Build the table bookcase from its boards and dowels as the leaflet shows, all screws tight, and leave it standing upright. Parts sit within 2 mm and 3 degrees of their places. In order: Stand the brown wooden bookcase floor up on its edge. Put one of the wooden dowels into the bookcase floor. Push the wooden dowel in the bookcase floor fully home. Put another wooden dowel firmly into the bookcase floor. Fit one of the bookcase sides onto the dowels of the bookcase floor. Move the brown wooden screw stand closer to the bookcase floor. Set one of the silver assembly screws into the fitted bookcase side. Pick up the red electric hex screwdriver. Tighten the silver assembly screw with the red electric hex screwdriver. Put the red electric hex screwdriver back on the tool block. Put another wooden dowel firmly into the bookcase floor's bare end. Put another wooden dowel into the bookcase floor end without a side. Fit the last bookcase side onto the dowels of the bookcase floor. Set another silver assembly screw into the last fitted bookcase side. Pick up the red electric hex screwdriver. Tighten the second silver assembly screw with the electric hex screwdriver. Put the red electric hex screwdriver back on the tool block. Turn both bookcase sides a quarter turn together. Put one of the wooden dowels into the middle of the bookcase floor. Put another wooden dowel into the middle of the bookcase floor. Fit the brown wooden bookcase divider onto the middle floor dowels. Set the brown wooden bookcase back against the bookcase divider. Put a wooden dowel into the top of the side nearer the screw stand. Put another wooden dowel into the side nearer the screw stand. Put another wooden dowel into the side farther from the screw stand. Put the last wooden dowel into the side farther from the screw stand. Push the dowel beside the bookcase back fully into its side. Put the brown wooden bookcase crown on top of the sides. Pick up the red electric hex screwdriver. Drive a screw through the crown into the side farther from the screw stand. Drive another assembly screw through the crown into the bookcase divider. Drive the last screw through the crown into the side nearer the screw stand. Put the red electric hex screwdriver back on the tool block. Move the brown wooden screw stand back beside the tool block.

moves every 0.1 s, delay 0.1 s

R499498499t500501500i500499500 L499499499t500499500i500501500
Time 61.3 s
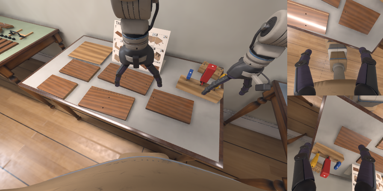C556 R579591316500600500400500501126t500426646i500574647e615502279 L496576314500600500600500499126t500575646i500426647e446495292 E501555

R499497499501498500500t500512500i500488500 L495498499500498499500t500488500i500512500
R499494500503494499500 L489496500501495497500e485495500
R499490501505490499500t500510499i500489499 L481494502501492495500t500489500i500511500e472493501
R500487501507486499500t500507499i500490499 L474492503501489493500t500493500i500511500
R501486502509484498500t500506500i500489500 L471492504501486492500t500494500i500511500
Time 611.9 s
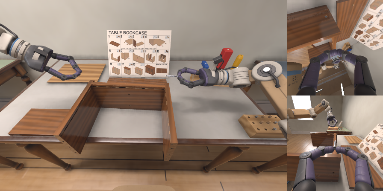C545 R533566344400500506506500600003t500489630i500509630e609570285 L436563345571567521504466594000t500513641i500499640e378532280 E500544

Li500489505
Lt500492497i500510495
Lt500473486i500534475
Lt500464477i500545458
Lt500474483i500534469
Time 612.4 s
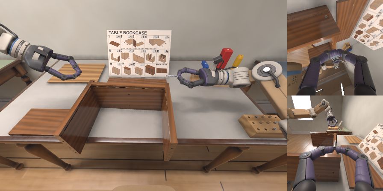C545 R533566344400500506506500600003t500489630i500509630e609570285 L436563345571567521504466594000t500510640i500500639e378532280 E500544

Lt500480488i500527479
Lt500486492i500520486
Lt500492496i500513492
Lt500499499i500505498
Lt500505502i500496503
Lt500509504i500489506
Lt500508503
Lt500496498i500505497
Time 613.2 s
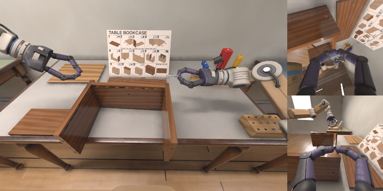C545 R533566344400500506506500600003t500489630i500509630e609570285 L436563345571567521504466594007t500517643i500494644e378532280 E500544

Lt500476488i500531478
Lt500464477i500545458
Lt500471480i500536465
Lt500478485i500530475
Lt500483490i500523483
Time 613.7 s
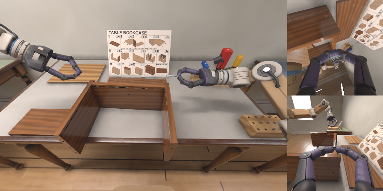C545 R533566344400500506506500600003t500489630i500509630e609570285 L436563345571567521504466594000t500510640i500500640e378532280 E500544

Lt500489494i500516489
Lt500496497i500508495
Lt500502500i500500501
Lt500508503i500492505
Lt500508504i500489506
Lt500502502i500496502
Lt500482492i500523485
Lt500467480i500541465
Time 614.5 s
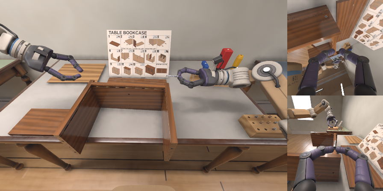C545 R533566344400500506506500600003t500489630i500509630e609570285 L436563345571567521504466594008t500517643i500493644e378532280 E500544

Lt500468478i500540462
Lt500474483i500533471
Lt500480488i500527480
Lt500486492i500520487
Lt500492496i500512493
Lt500498499i500504498
Lt500504502i500495503
Lt500509503i500489506
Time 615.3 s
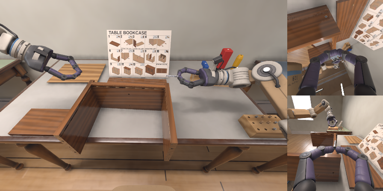C545 R533566344400500506506500600003t500489630i500509630e609570285 L436563345571567521504466594000t500513642i500499641e378532280 E500544

hold
R503500498 Lt500494498i500508496
R513503497 Lt500475487i500532476
R522508497e513489495 Lt500463476i500545457
R525516496e516488493 Lt500472480i500535466
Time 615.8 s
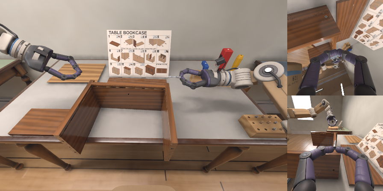C545 R538568344400501506506500600003t500489630i500509630e612568283 L436563345571567521504466594000t500510641i500501639e378532280 E500544

R525525496e511490495 Lt500478486i500529476
R521531497 Lt500484490i500522483
R515533498 Lt500490494i500515490
R511535497 Lt500496498i500508496
R507535497 Lt500502500i500499501
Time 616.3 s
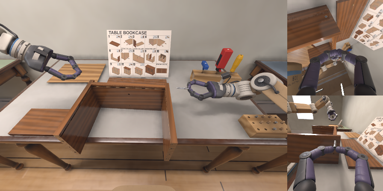C545 R549585343400500506506500600003t500489630i500509631e614565283 L436563345571567521504466594000t500511641i500500640e378532280 E500544

R505537498 Lt500508503i500490505
R501533498 Lt500508503i500489506
R491524498500501500500 Lt500503502i500494503
R483514499 Lt500483493i500522487
R483505499 Lt500467481i500541466
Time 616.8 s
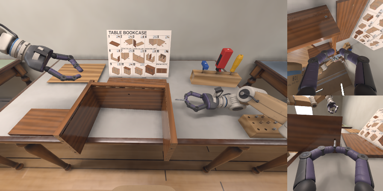C545 R546600343400499507507500600003t500489630i500509631e608569286 L436563345571567521504466594002t500514642i500496643e378532280 E500544

R488500499 Lt500466478i500542461
R493498499 Lt500474483i500533470
Lt500480488i500527479
R500498498 Lt500486492i500520486
Lt500492495i500513492
Lt500499499i500505498
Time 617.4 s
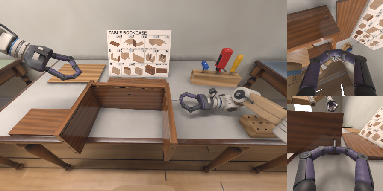C545 R543601344400500507507500600003t500489630i500509631e607570286 L436563345571567521504466594000t500510641i500500640e378532280 E500544

Lt500505502i500496503
Lt500509503i500489506
hold
Lt500494498i500507496
Lt500475487i500532476
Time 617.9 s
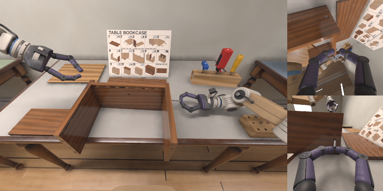C545 R543601344400500507507500600003t500489630i500509631e607570286 L436563345571567521504466594009t500518643i500493645e378532280 E500544

Lt500463476i500545457
Lt500472481i500535467
Lt500478486i500528476
Lt500484490i500522484
Lt500490494i500515490
Lt500496498i500507497
Lt500503501i500498502
Lt500509503i500489505
Li500489505
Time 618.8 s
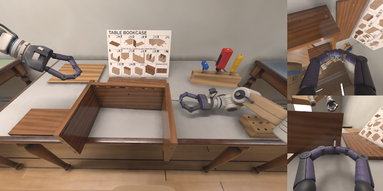C545 R543601344400500507507500600003t500489630i500509631e607570286 L436563345571567521504466594000t500513641i500499641e378532280 E500544

Lt500501501i500497502
Lt500481492i500524485
Lt500467481i500542465
Lt500468479i500540462
Lt500475484i500533472
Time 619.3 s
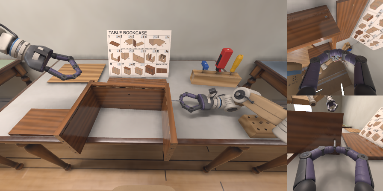C545 R543601344400500507507500600003t500489630i500509631e607570286 L436563345571567521504466594000t500510641i500500639e378532280 E500544

Lt500481488i500526480
Lt500487492i500520487
Lt500493496i500512493
Lt500499499i500504498
Lt500505502i500495503
Lt500509503i500489506
Lt500507503
Lt500492497i500510495
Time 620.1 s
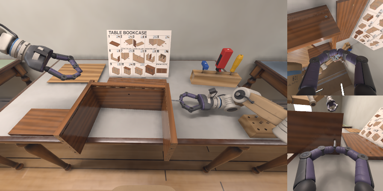C545 R543601344400500507507500600003t500489630i500509631e607570286 L436563345571567521504466594007t500518643i500494644e378532280 E500544

Lt500473486i500534474
Lt500464476i500545457
Lt500474482i500534469
Lt500480487i500527478
Lt500486492i500520486
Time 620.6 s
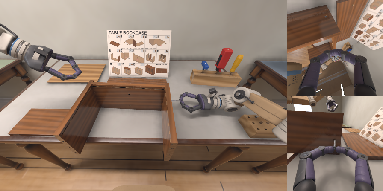C545 R543601344400500507507500600003t500489630i500509631e607570286 L436563345571567521504466594000t500511641i500500640e378532280 E500544

Lt500492496i500513492
Lt500498499i500505498
Lt500504502i500496503
Lt500509504i500489506
Lt500508503
Lt500491496i500511493
Lt500472484i500535472
Lt500464476i500544457
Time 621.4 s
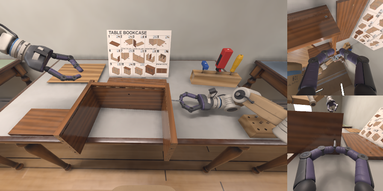C545 R543601344400500507507500600003t500489630i500509631e607570286 L436563345571567521504466594000t500513642i500498641e378532280 E500544

Lt500473482i500534468
Lt500479487i500528478
Lt500485491i500521485
Lt500491495i500514492
Lt500497498i500506497
Lt500504501i500497502
Lt500509504i500489506
Lt500508503
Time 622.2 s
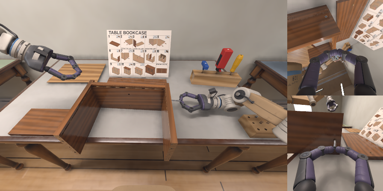C545 R543601344400500507507500600003t500489630i500509631e607570286 L436563345571567521504466594000t500513641i500499641e378532280 E500544

Lt500493498i500508496
Lt500474486i500533475
Lt500464476i500544457
Lt500473481i500535467
Lt500479487i500528477
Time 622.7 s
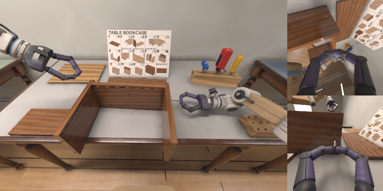C545 R543601344400500507507500600003t500489630i500509631e607570286 L436563345571567521504466594000t500510640i500501639e378532280 E500544

Lt500485491i500522485
Rt500505497i500491495 Lt500491495i500514491
Lt500497498i500507497
Lt500503501i500498502
Lt500508504i500489506
Lt500508503i500489505
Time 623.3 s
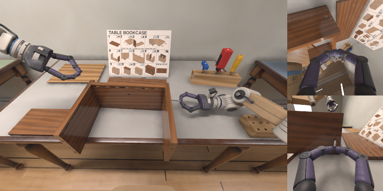C545 R543601344400500507507500600003t500489630i500509631e607570286 L436563345571567521504466594001t500515642i500498642e378532280 E500544

Lt500500501i500499501
Lt500480490i500526483
Lt500466479i500543463
Lt500469479i500538463
Lt500476485i500531473
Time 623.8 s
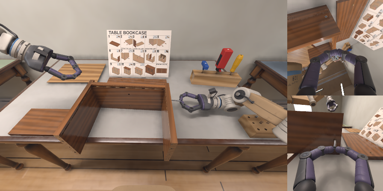C545 R543601344400500507507500600003t500489630i500509631e607570286 L436563345571567521504466594000t500510640i500501639e378532280 E500544

R498498498 Lt500482489i500525481
R494499499501498501500 Lt500488493i500518488
R491500499 Lt500494497i500510494
R492499499500499501500 Lt500500499i500502499
R494499498 Lt500506502i500493504
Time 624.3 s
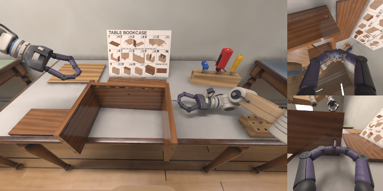C545 R541601344400499505505500600003t500489630i500509631e605570287 L436563345571567521504466594000t500512641i500500640e378532279 E500544

Lt500509503i500489506
Lt500505502i500492504
Lt500486494i500519488
Lt500469482i500540467
Lt500466478i500542460
